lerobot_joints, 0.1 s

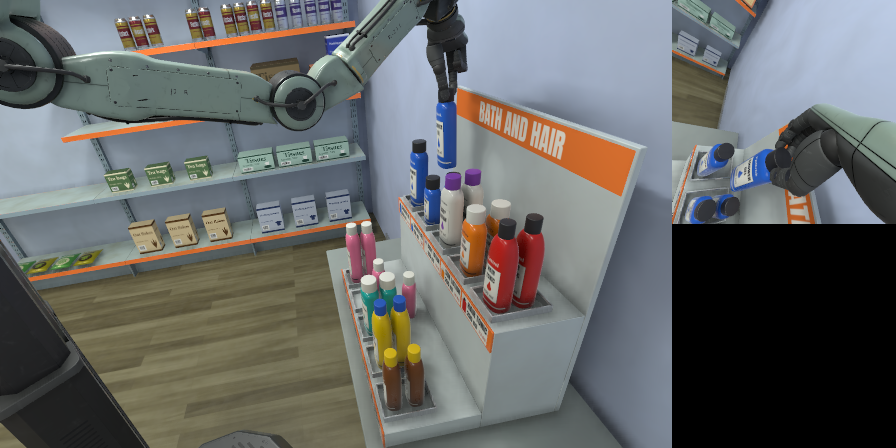R joints 29 67 60 21 -94 -42, 804 -308 566, 5 -15 -99, 95 31 0, 28, tips 20 32 148, 31 80 150, 8 78 150, -14 52 68. Torso joints 840. Base. Camera -33 -722 748, 60 62 -50, 66 -74 -12
{"j1.pos": 28.7, "j2.pos": 67.1, "j3.pos": 59.8, "j4.pos": 20.8, "j5.pos": -93.9, "j6.pos": -42.3, "grip.pos": 24, "thumb_x.pos": 19.7, "thumb_y.pos": 31.8, "thumb_z.pos": 148.2, "index_x.pos": 31.3, "index_y.pos": 79.8, "index_z.pos": 150.4, "middle_x.pos": 8.4, "middle_y.pos": 78.1, "middle_z.pos": 149.5, "ring_x.pos": -13.8, "ring_y.pos": 52.2, "ring_z.pos": 67.5, "t1.pos": 840.3, "forward.pos": 0.0, "left.pos": 0.0, "turn_left.pos": 0.0}

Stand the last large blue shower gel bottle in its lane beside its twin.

{"j1.pos": 27.3, "j2.pos": 65.7, "j3.pos": 56.8, "j4.pos": 20.8, "j5.pos": -89.0, "j6.pos": -42.9, "grip.pos": 11, "thumb_x.pos": 22.7, "thumb_y.pos": 59.0, "thumb_z.pos": 139.2, "index_x.pos": 28.7, "index_y.pos": 63.0, "index_z.pos": 145.3, "middle_x.pos": 7.9, "middle_y.pos": 66.0, "middle_z.pos": 144.6, "ring_x.pos": -13.5, "ring_y.pos": 51.6, "ring_z.pos": 67.4, "t1.pos": 840.4, "forward.pos": -0.2, "left.pos": 0.0, "turn_left.pos": 0.0}
